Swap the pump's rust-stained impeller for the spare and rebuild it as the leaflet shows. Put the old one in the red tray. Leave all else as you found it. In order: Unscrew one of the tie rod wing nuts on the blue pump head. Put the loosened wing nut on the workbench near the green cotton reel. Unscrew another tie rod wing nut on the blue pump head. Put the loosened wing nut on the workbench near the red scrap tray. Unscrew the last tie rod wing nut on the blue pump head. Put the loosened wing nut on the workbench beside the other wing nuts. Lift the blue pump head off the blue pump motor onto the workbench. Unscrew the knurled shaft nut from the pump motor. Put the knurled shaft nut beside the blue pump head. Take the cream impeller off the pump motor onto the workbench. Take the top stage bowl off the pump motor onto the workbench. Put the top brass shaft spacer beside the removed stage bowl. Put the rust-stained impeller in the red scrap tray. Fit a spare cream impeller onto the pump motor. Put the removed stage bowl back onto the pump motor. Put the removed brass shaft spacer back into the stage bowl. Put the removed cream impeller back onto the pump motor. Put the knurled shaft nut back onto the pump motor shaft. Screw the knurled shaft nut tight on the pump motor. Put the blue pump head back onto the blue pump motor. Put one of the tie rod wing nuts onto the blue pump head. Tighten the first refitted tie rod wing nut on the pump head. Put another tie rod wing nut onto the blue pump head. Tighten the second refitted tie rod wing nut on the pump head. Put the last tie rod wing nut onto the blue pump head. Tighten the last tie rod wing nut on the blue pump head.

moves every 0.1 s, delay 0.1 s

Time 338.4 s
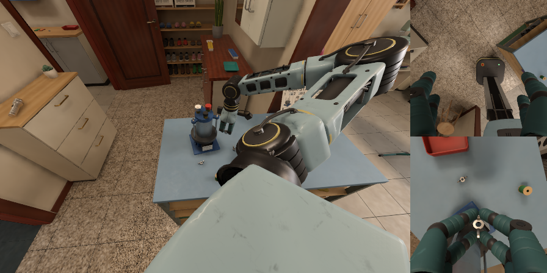C550 R522618367500600500467501406000t518493631i519508631m481507630r481492630e579535324 L390537250500600500555500583112t519566631i519434631m481434631r481566631e417501181 E443550

R477443538500486501500e487516522
R476462540500489501500
R477483538500492500500
R483503528
R489516517500498500500
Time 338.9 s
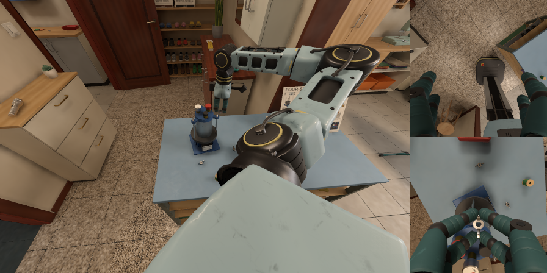C550 R514605382500600500481500402000t518493631i519508631m481507630r481492630e573541333 L390536250500600500555500583112t519566631i519434631m481434631r481566631e418501180 E443550

R495515508
hold
hold
hold
hold
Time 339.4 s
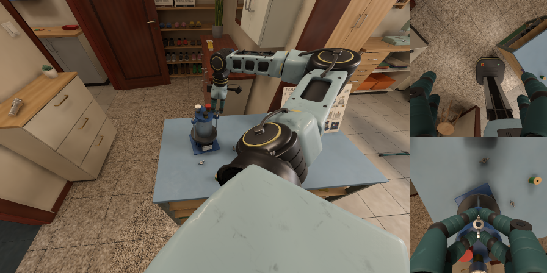C550 R513608384500600500481500402000t518493631i519508631m481507630r481492630e571543335 L391536249500600500555500583112t519566631i519434631m481434631r481566631e417501180 E443550

R500500499
R500500499
R500504498
R499508498
R499511498
R500512499
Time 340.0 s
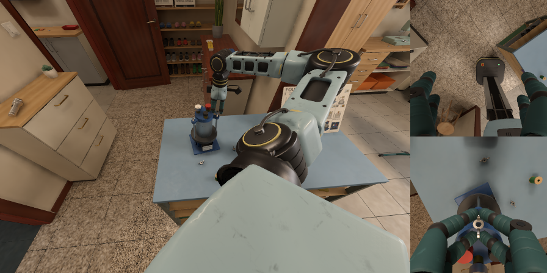C550 R512610384500600500481500402000t518493631i519508631m481507630r481492630e571543335 L391536249500600500555500583112t519566631i519434631m481434631r481566631e417501180 E443550

hold
hold
R500501498
hold
hold
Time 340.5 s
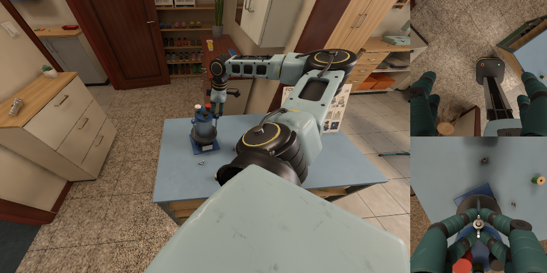C550 R512613384500600500481500402000t518493631i519508631m481507630r481492630e570543336 L390536250500600500555500583112t519566631i519434631m481434631r481566631e417501180 E443550

Rt500507497i500489495m500491496r500510496
Rt500502499i500496499m500497499r500503499
Rt500499500i500501500m500501500r500499500
Rt500497500i500503500m500503500r500497500
Rt500497500i500503500m500503500r500497500
hold
Rr500498500
hold
R501499499500500501500m500501500
R502499499501500507500
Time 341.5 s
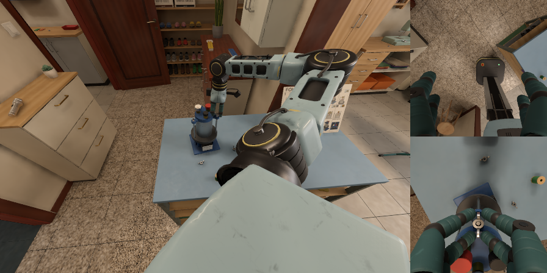C550 R512613384500600500481500402006t518489631i519511631m481510631r481488630e570543336 L391536250500600500555500583112t519566631i519434631m481434631r481566631e418501180 E443550

R503498498503500515500
R503498498504500520500
R504497498504504521500t500499500i500501500m500501500r500501500
R503498498499524517500r500500501
R502498499492546511500
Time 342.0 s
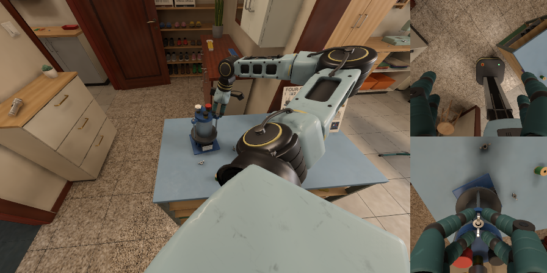C550 R513613384483598503481500402007t518489631i519512631m481511631r481488631e575540330 L391536249500600500555500583112t519566631i519434631m481434631r481566631e417501180 E443550

R500499499485564507500
R500499499482572505500
R500499499481575504500
R500499498480576504500m500499500
R500499498480576504500
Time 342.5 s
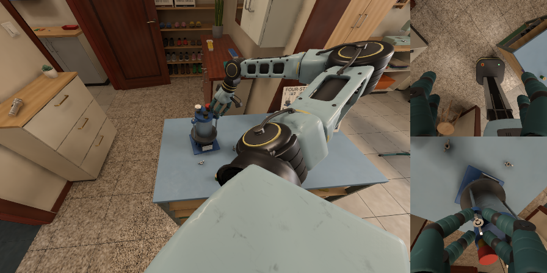C550 R513613384475597505419482444009t519487631i519512631m481513631r481488632e577537327 L390536250500600500555500583112t519566631i519434631m481434631r481566631e417501180 E443550

R500499498480577504500
R500499498480577504500t500502499
R500499499480577504500m500498500
R500499499480577504500t500503499
R500499499480577504500
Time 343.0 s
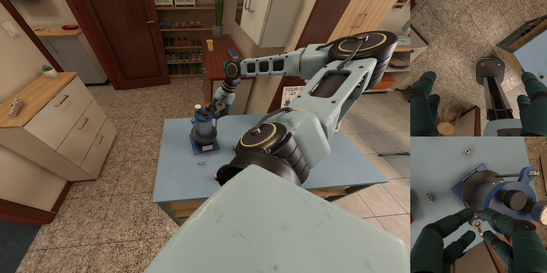C550 R513613384475597505420476555010t519486631i519512631m481514631r481488632e575533328 L390536250500600500555500583112t519566631i519434631m481434631r481566631e417501180 E443550

R501499499480577504500t500503499m500498499
R501499499480576504500
R501499499480576504500t500503499m500498499
R500500498480577504500
R500500498480577504500
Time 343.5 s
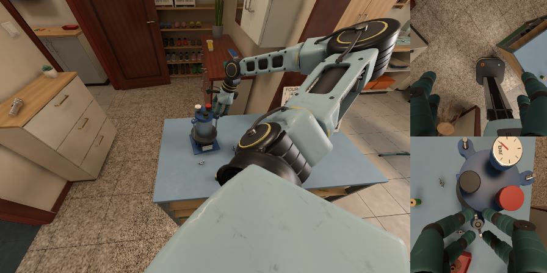C550 R513613384475597505509497600008t519487631i519512631m481513631r481488632e572528328 L390536250500600500555500583112t519566631i519434631m481434631r481566631e417501180 E443550

R500500498480577504500
R501499499480577504500
R501499498480576503500
R500499499480576503500
R501497498481572503500t500501500
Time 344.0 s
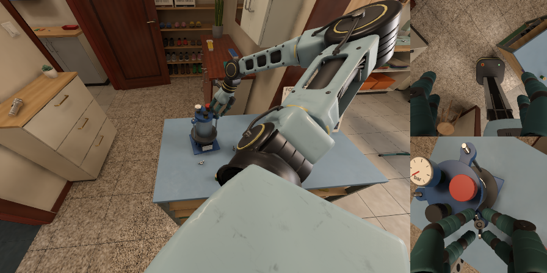C550 R513613384474597505584520550008t519488631i519512631m481513631r481488632e569524328 L390536250500600500555500583112t519566631i519434631m481434631r481566631e417501180 E443550

R500489498
R501481498496518501500
R500481498506480499500
R500487498513451498500t500499500m500497499
R500494499517433497500m500499500
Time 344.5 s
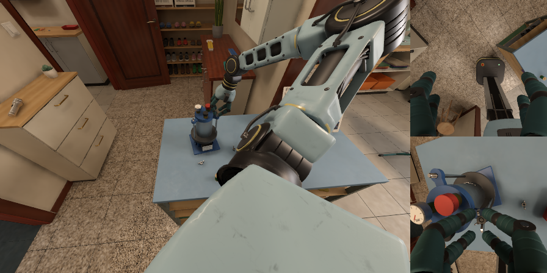C550 R513608384475597505597525504007t519489631i519512631m481512631r481488632e568520327 L391536249500600500555500583112t519566631i519434631m481434631r481566631e418501180 E443550

R500498500519425497500m500501501
R500499500520422496500
R501499499521421496500m500501500
R500499498521420496500
R500499498521420497500
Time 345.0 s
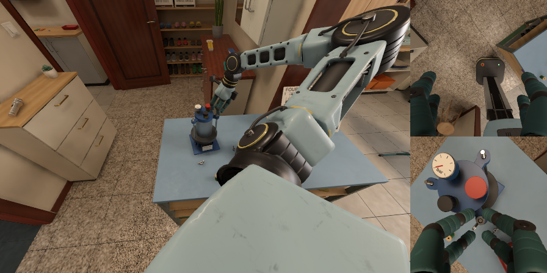C550 R513608384475597505556511582008t519488631i519512631m481512631r481488632e572526327 L390536250500600500555500583112t519566631i519434631m481434631r481566631e417501180 E443550

R500499498521420496500
R500499499521420496500
R500500499521420496500
R500500499521420496500
R500500498521421496500
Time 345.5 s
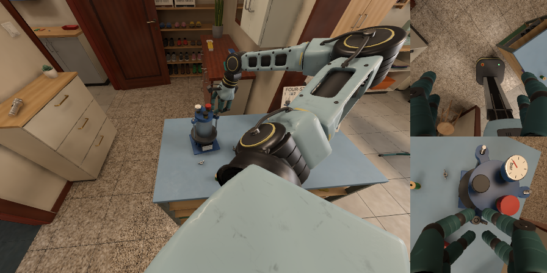C550 R513608384475597505445481581008t519488631i519512631m481512631r481488632e576533327 L390536250500600500555500583112t519566631i519434631m481434631r481566631e417501180 E443550

R500500498520424497500
R501509498516439497500
R501517498510461498500
R500517499500498500500
R500511499491532501500
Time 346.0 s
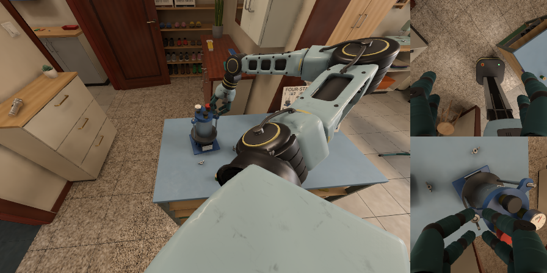C550 R513611384474597505404474509008t519488631i519512631m481512631r481488632e577537327 L390536250500600500555500583112t519566631i519434631m481434631r481566631e417501180 E443550

R500505499485557502500
R500502498483569503500
R500500498482573503500
R500499498481574504500
R500499498481574504500t500501500
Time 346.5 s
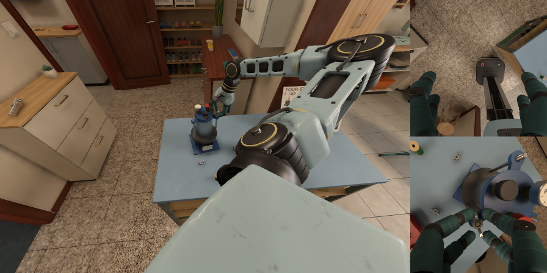C550 R513613384475597505432479570009t518487631i519512631m481513631r481488632e575534328 L390536250500600500555500583112t519566631i519434631m481434631r481566631e417501180 E443550

R500499499481574504500
R500499499481574504500
R501499499481574504500t500502500m500498500
R501499499481575503500
R501499498480575503500
